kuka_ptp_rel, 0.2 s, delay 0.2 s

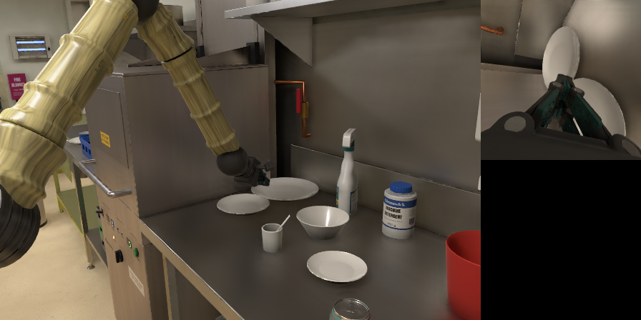R joints 139 13 -26 113 -24 36 111, 794 -574 1010, 81 -24 -53, -51 16 -85, 0. Torso joints 639. Camera -425 -712 1425, 95 16 -27, 15 -99 -4

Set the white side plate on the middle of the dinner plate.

PTP_REL {A1 0.75, A2 -3.81, A3 0.60, A4 3.42, A5 3.79, A6 -2.33, A7 1.20}
GRIP(11.1)
